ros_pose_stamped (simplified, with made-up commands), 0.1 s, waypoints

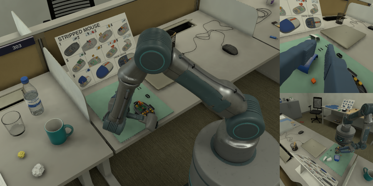R 509 169 108, 66 -70 -27, -75 -66 -11, 23. Base. Camera -283 645 981, 60 -41 -69, -58 -81 -3
pose: {position: {x: 0.5088, y: 0.1685, z: 0.1075}, orientation: {x: 0.712, y: -0.357, z: 0.568, w: 0.209}}
gripper: {position: 0.0232}
base: {forward: 0.0000, left: 0.0000, turn_left: 0.000}

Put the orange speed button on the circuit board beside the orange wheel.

pose: {position: {x: 0.5147, y: 0.1786, z: 0.0788}, orientation: {x: 0.796, y: -0.173, z: 0.562, w: 0.141}}
base: {forward: -0.0001, left: 0.0008, turn_left: 0.000}
